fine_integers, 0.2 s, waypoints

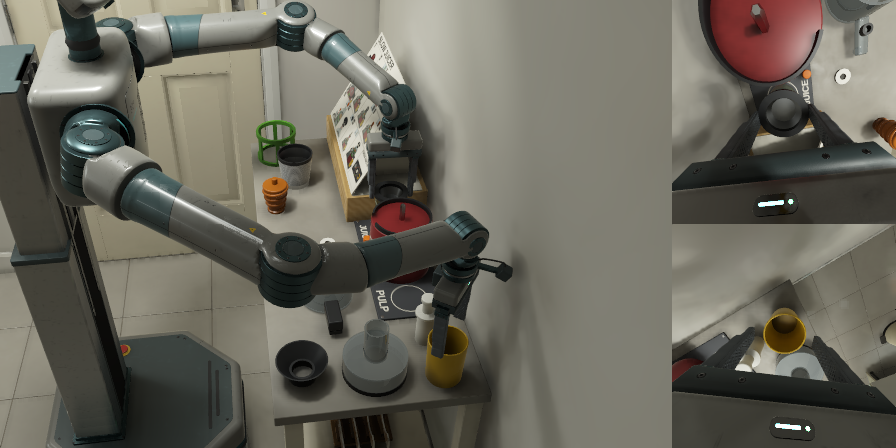R 732 -419 133, 0 0 -100, -61 -79 0, 108. L 709 64 139, 0 1 -100, -100 5 0, 87. Base. Camera 354 -1388 1242, 11 77 -63, 99 -14 0
73197,-41868,13324,29724,-10130,-65,10760,70912,6369,13894,-21695,22711,115,8673,0,0,0

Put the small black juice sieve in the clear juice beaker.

73244,-41972,9237,29729,-10046,-14,10760,70971,6354,11899,-21721,22759,63,7680,-17,12,-1
